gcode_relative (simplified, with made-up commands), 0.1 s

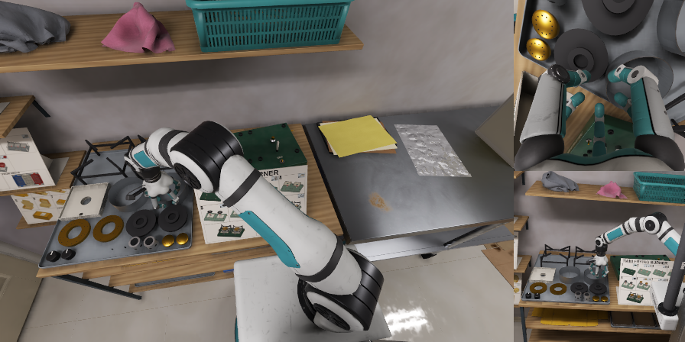R 496 477 123, 0 0 -100, 94 -33 0, 53, tips 0 -35 147, 33 -11 146, 20 28 147, -20 28 146, -32 -11 147. Base. Camera 15 180 896, 59 -8 -81, -14 -99 0

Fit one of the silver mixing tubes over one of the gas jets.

G91 G1 X-15.4 Y9.3 Z-2.4 A-0.1 B0.4 C4.2 S53.3
